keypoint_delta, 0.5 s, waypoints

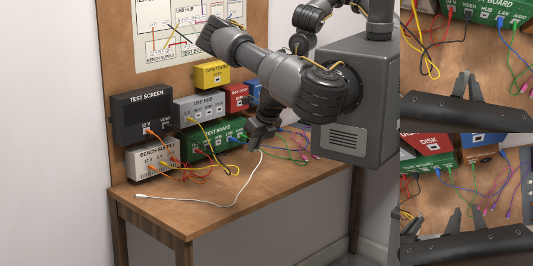R 280 564 1843, -19 97 18, 70 1 72, 26. L 153 669 1679, -27 90 35, 80 1 59, 12. Base. Camera 780, -1 35 94, 100 2 0

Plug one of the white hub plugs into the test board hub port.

R499500500 L455544609458465535468465538 B500500500
